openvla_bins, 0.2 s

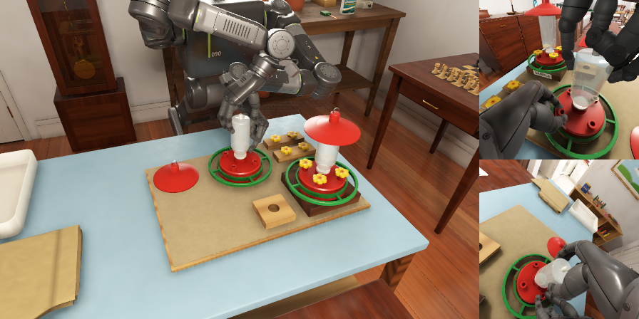R 3 -91 846, -1 80 60, -91 24 -33, 44, tips 15 16 124, 24 75 125, 6 76 125, -10 42 56, -22 42 51. L 21 -37 948, -28 96 9, -88 -29 38, 3, tips 16 -34 124, 16 -60 126, 7 -45 62, -10 -43 56, -22 -42 51. Base. Camera 1405, 1 -79 -61

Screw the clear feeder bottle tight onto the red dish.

128 128 128 127 192 177 79 127 128 128 128 128 128 128 128 128 128 128 128 128 128 128 128 128 128 128 128 128 0 128 128 128 128 128 128 128 128 128 128 128 128 128 128 128 128 128 128
